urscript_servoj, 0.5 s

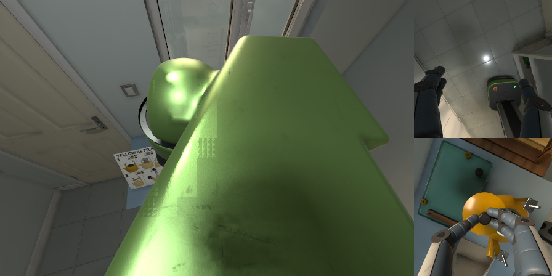R joints 93 -14 112 25 -64 118, 80 -600 202, -17 -20 -97, -75 66 0, 13, tips 0 -14 144, 12 15 145, -12 16 146. L joints 13 27 65 39 -101 69, 624 266 207, 10 -2 -99, -18 -98 0, 126, tips 0 75 145, 12 -74 147, -12 -74 147. Torso joints 817. Base. Head -85 57. Camera 39 -70 1030, 5 -55 -83, -100 -9 0
servoj([1.6288, -0.2453, 1.9607, 0.4408, -1.1137, 2.0670]) # right
rq_move(229) # right
set_thumb([0.000, -0.014, 0.144]) # right
set_index([0.012, 0.015, 0.145]) # right
set_middle([-0.012, 0.016, 0.146]) # right
servoj([0.2209, 0.4651, 1.1275, 0.6885, -1.7662, 1.2038]) # left
rq_move(0) # left
set_thumb([0.000, 0.075, 0.145]) # left
set_index([0.012, -0.074, 0.147]) # left
set_middle([-0.012, -0.074, 0.147]) # left
set_torso([0.817])
set_base([0.000, 0.000, 0.0000])
set_head([-1.4828, 0.9865])

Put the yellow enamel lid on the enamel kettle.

servoj([1.7244, -0.4038, 1.9760, 0.5294, -1.0348, 1.8958]) # right
rq_move(255) # right
set_thumb([0.000, -0.007, 0.141]) # right
set_index([0.012, 0.009, 0.143]) # right
set_middle([-0.012, 0.008, 0.144]) # right
set_base([0.000, 0.000, 0.0001])
